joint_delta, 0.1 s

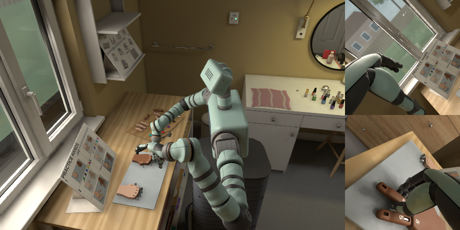R joints 38 45 -50 108 87 -65 -9, 399 -80 802, 0 3 -100, 17 98 3, 13, tips 13 26 104, 18 50 106, 4 52 105. L joints -3 83 62 123 131 -90 37, 355 364 1250, 38 -18 -91, -82 38 -42, 81, tips 13 10 103, 18 -89 104, 3 -90 105. Torso joints 253. Base. Camera 220 1045 1930, 5 -82 -58, -100 -5 -3

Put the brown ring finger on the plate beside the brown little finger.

R500500500500500500500488t500503499i500498499m500499499 Lt500500500i500500500
